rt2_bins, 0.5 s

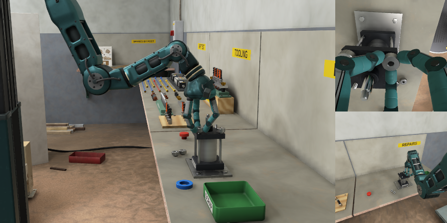R 505 -153 147, 0 0 -100, -85 53 0, 21, tips 0 -20 153, 16 10 153, -15 9 152. Base. Camera 192 -1298 433, 18 96 -20, 98 -18 -1

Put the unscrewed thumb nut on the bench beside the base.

0 118 136 148 128 128 106 245 128 128 128 128 128 128 128 128 128 128 128 128
